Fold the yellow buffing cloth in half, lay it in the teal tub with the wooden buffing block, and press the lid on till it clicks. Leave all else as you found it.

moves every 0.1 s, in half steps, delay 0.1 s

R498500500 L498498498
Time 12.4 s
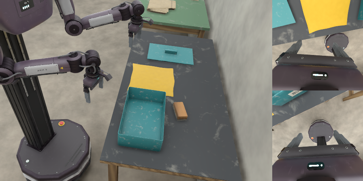C543 R460708454500600500459500409110e373656429 L509690554500600500459500409110e423655532

B501502500
B504508500
B508516500
B512523500
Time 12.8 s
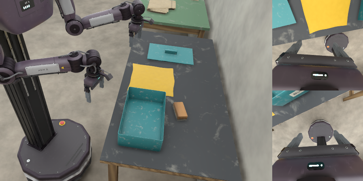C543 R462708456500600500459500409110e376656432 L511689555500600500459500409110e426655534

R502500504 B515530500
L500502504 B518537500
B521542500
B523547501
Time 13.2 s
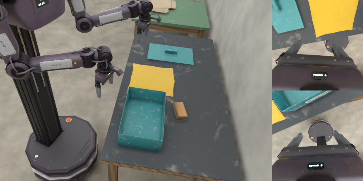C543 R474708466500600500459500409110e385656439 L523690565500600500459500409110e436655542

B525551501
B527554500
B528556500
B528557500
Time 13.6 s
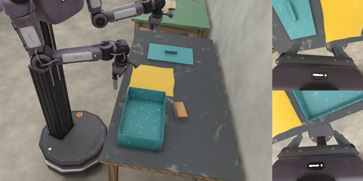C543 R497708485500600500459500409110e410656460 L545690584500600500459500409110e460655562

B529557500
B528555500
B526553501
B525550501
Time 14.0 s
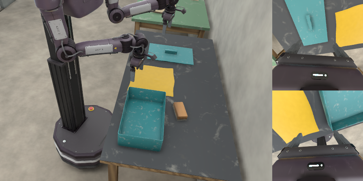C543 R519708502500600500459500409110e431656477 L567690602500600500459500409110e481655580

B523546500
B520541500
B517535500
B514528500
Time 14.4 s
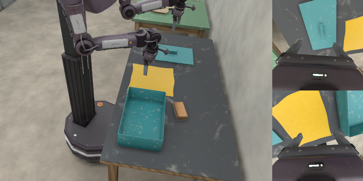C543 R534708516500600500459500409110e447656490 L583690615500600500459500409110e497655593

B511521500
B507514500
B503506500
hold
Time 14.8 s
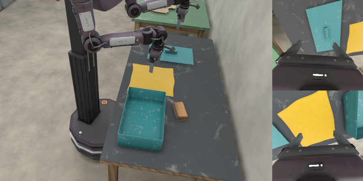C543 R540708520500600500459500409110e453656495 L589690620499600500459500409110e503655597

hold
R495506494500510500460 L486508483500510500460
R499512492500520500460 L477522470500520500460
R499518486500526500460 L465534457500526500460
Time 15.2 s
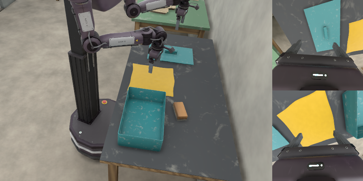C543 R540710519500600500452500412110e453656494 L586692616500600500453500412110e500656596

R494522483500532500500 L456538446500532500500
R492524481500536500460 L452540441500536500460
R492522481500536498463 L452538441500536500460
R494522481500534498500 L452540443500536500473
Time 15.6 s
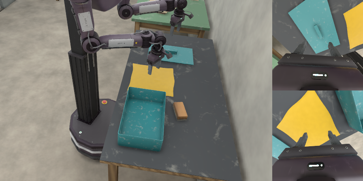C543 R539715515500600500431500427070e451656494 L576701604499600500431500427070e487656593

R496522482500534500500 L454540444500536498500
R496522482500536500500 L454540442498534498500
R494522483500536500500 L454540442498534500500
R494524483500536500500 L454542442500536500500
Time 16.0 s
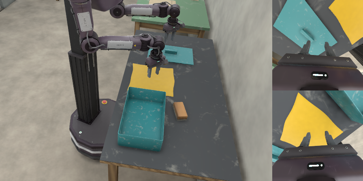C543 R538720511500600500414500448050e450656495 L566710591500600500414500448050e476655594

R494524483500536500500 L454542444500536500500
R494522483500534498500 L454540444500534500500
R494522484500534498500 L454540442500534500500
R496522482498536500500 L454540442498536500500
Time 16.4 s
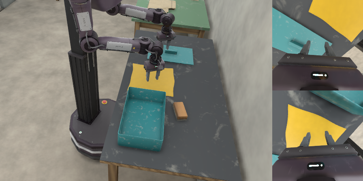C543 R537725508500600501405500470050e450656496 L558719580500600501405500470050e471654599

R496522482498536500500 L454540442498536500500
R496522482500534500500 L456540442500536500500
R494522483500534500500 L456540446500534500500
R495518486500530498500 L461534454498528500500
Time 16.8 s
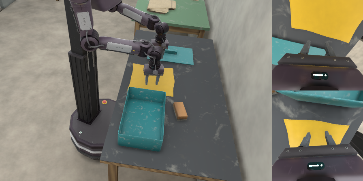C543 R537730503500600500400500500050e450656499 L547729566500600501400500500050e472653610

R495514488500522500500 L468524465498522500500
R497508494500512500500 L482512480500512500500
L493504493500504500500
hold
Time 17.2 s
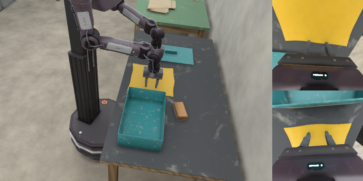C543 R536733502500600500401500511050e451656501 L543732561500600501401500511050e474653612

hold
hold
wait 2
R496498500 L498498502
hold
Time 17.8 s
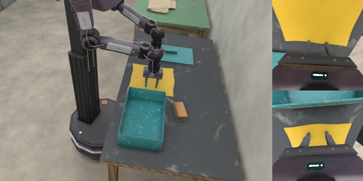C543 R536732502500600500401500511050e450656500 L543732561500600501401500511050e474653612

hold
hold
R500518502 L500518500
R502536504 L500536500
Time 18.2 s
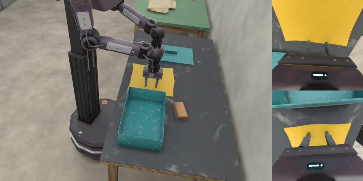C543 R536733502500600500401500511050e450656500 L543733561500600500401500511050e474653612

R502540504 L502542502
R502538502e514498501 L502538502498500498500
R502526500e507500493 L500526502
R500512498e503502494 L498512500
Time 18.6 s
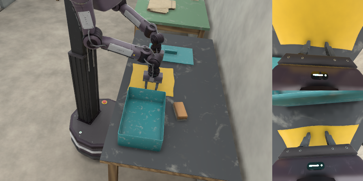C543 R537742502500600500401500511050e453655502 L544742562500600500401500511050e477653613

R496504500
R496502500500498500490 L498502498500500500490
R496504498500500500490 L498502500500500500490
R496506498500500500490 L498504500500500500490
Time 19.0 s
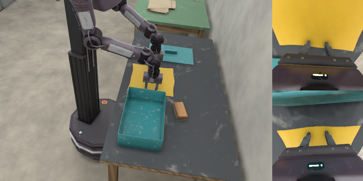C543 R537742502500600500401500510050e454655501 L544742562500600500401500511050e478654613

hold
R498506500500500500490
R498506500500500500490 L498504500500500500490
R498506500500500500490 L498504500500500500490
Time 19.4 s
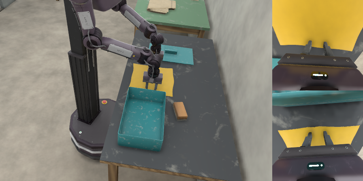C543 R537742502500600500401500511033e454655501 L544742562500600500401500511041e478654613

R498506498500500500490 L500504500500500500490
R498504498500500500490
R496500498500500500490 L498500500500500500490
R498498500500500500490 L498496500500500500490
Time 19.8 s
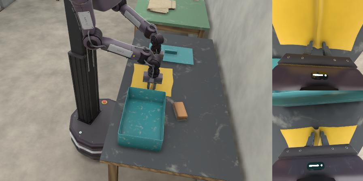C543 R537742502500600500401500511015e454655501 L544742561500600500401500511031e478654612

R498496500500500500493 L498496500500500500490
R498496500500500500494 L498496500500500500490
R496498500500500500495 L498498500500500500480
hold
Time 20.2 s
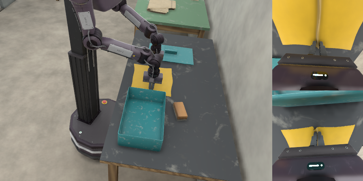C543 R537742502500600500401500511002e453656501 L544742561500600500401500511003e478654613

hold
hold
R498474500 L498472500
R498444500 L498442500
R498418500 L498418500
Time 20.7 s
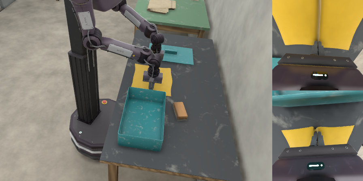C543 R537740502500600500401500511002e452656501 L544739561500600500401500511002e477653613

R498402500 L496402500500500500500
R500396500 L498396500
R500394498 L498396500
R500394498 L498396500
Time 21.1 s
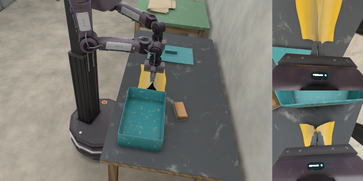C543 R537716502501600500401501511002e449656492 L544716562500600499401500511002e466652606

R498396500 L500394500e480496462
R498396500 L498396500e488498463
R500398500 L498398500e496502460
R500412500e526496479 L498412502e502504464
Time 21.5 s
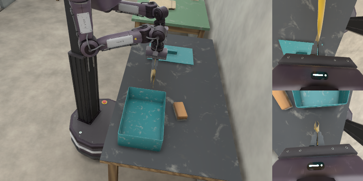C543 R537696502500600500401500511002e452656484 L543696561500600499401500511002e463651600

R500432500e521496488 L498434500e507504473
R500462500 L498464500e507502485
hold
hold
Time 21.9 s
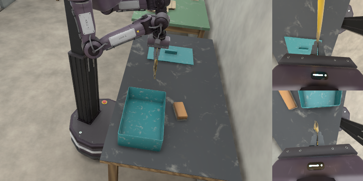C543 R537681502500600500401500511002e456655481 L543681562500600500401500511002e464652594

hold
hold
hold
hold
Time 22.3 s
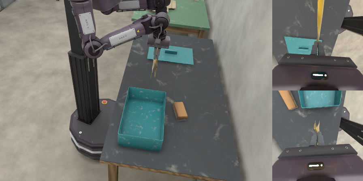C543 R537681502500600500401500511002e456655481 L543681562500600500401500511002e464652594

hold
hold
hold
hold
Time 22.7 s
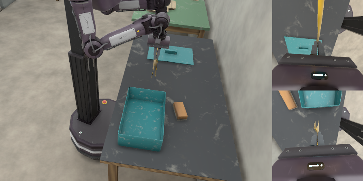C543 R537681502500600500401500511002e456655481 L543681562500600500401500511002e464652594

Le503502512
Le509502525
Le509502529
hold
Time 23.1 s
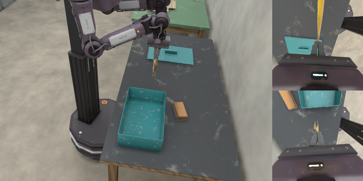C543 R537681502500600500401500511002e456655481 L543681562500600500401500511002e465652596

hold
R496498500
hold
hold
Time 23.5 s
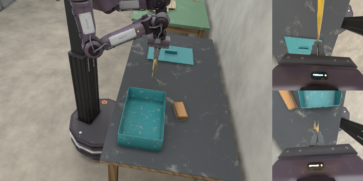C543 R537681502500600500401500511002e456655481 L543681562500600500401500511002e466652598

hold
B502498498
B507491494
B513481487
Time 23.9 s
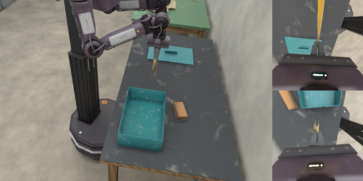C543 R537681502500600500401500511002e456655479 L544681561500600499401500512002e466652596

B519470480
B524461474
B529454470
B532449467
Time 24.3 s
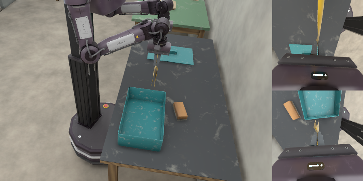C543 R536681479500600500402500518002e453655459 L546681538500600500402500518002e472652576

B533447466
B532447466
B531449466
B529452469
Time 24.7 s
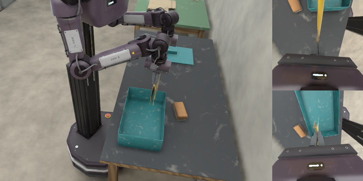C543 R532681447500600500404500527002e448655439 L548681505500600500404500527002e477652554

B526459473
B521467478
B515476484
B509486491
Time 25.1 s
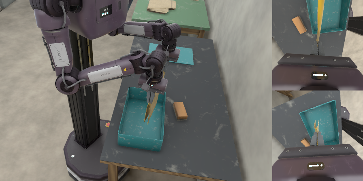C543 R525682416500600500406500535002e440655415 L546681472500600500407500536002e480652527

hold
hold
hold
hold
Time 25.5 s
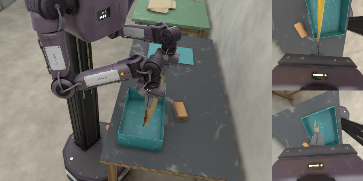C543 R524681414500600500407500536002e440655414 L545681469500600500407500537002e480652525

hold
hold
hold
hold
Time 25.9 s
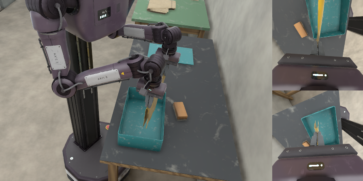C543 R524681414500600500407500536002e440655414 L546681469500600500407500536002e480652525

hold
hold
hold
hold
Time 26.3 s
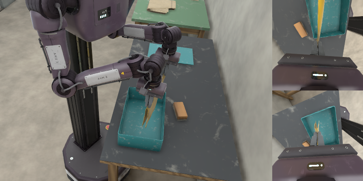C543 R524681414500600500407500536002e440655414 L546681470500600500407500536002e480652525

hold
hold
hold
hold
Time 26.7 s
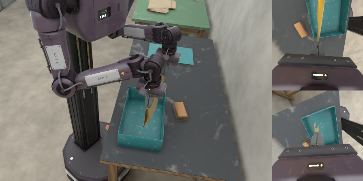C543 R524681414500600500407500536002e440655414 L546681470500600500407500536002e480652525

R517498494500492500500 L498498500500492500500
R539500486500482500500 L500498498500482500500
R552504481500474500500 L502500498500474500500
R556514478500470498500 L504508496500470500500
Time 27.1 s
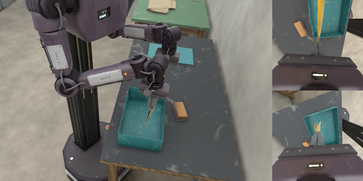C543 R530682412499600500404499527002e447654416 L546681469500600500404500528002e481653526

R547534483500478498500 L503532494500478500500
R531558489500488500500 L503560492500488500500
R515576492 L501582494500494500500
R500586500500498498500 L498592498
